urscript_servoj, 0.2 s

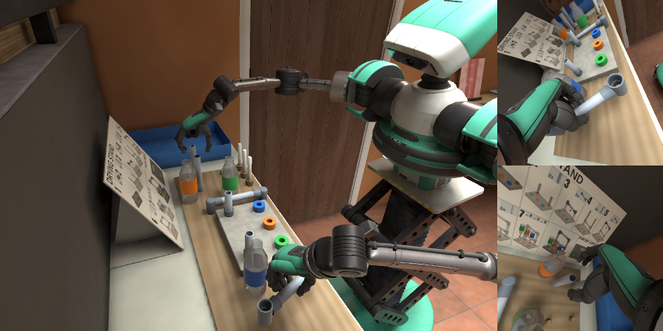R joints 92 56 -76 89 56 -77 55, 631 -327 180, -1 -1 -100, 93 -38 0, 62, tips 15 8 124, 24 85 126, 7 85 125, -10 41 66, -21 39 60. L joints 80 54 -73 86 106 -64 -48, 557 198 95, 0 0 -100, -31 95 0, 18, tips 15 -29 124, 21 -62 126, 4 -62 125, -12 -61 122, -28 -59 109. Torso joints 227. Camera 811 553 639, -33 -79 -51, -92 38 1
servoj([1.6051, 0.9771, -1.3312, 1.5484, 0.9771, -1.3427, 0.9643]) # right
rq_move(92) # right
set_thumb([0.015, 0.008, 0.124]) # right
set_index([0.024, 0.085, 0.126]) # right
set_middle([0.007, 0.085, 0.125]) # right
set_ring([-0.010, 0.041, 0.066]) # right
set_little([-0.021, 0.039, 0.060]) # right
servoj([1.3906, 0.9422, -1.2709, 1.4933, 1.8460, -1.1220, -0.8437]) # left
rq_move(208) # left
set_thumb([0.015, -0.029, 0.124]) # left
set_index([0.021, -0.062, 0.126]) # left
set_middle([0.004, -0.062, 0.125]) # left
set_ring([-0.012, -0.061, 0.122]) # left
set_little([-0.028, -0.059, 0.109]) # left
set_torso([0.227])

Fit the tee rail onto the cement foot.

servoj([1.6032, 0.9767, -1.3324, 1.5490, 0.9737, -1.3413, 0.9661]) # right
rq_move(91) # right
set_thumb([0.014, 0.009, 0.124]) # right
set_index([0.023, 0.085, 0.125]) # right
set_little([-0.021, 0.039, 0.059]) # right
servoj([1.4541, 1.0044, -1.2678, 1.6856, 1.7376, -1.0809, -0.4903]) # left
rq_move(248) # left
set_thumb([0.014, -0.035, 0.123]) # left
set_index([0.021, -0.057, 0.125]) # left
set_middle([0.004, -0.061, 0.125]) # left
set_ring([-0.012, -0.059, 0.122]) # left
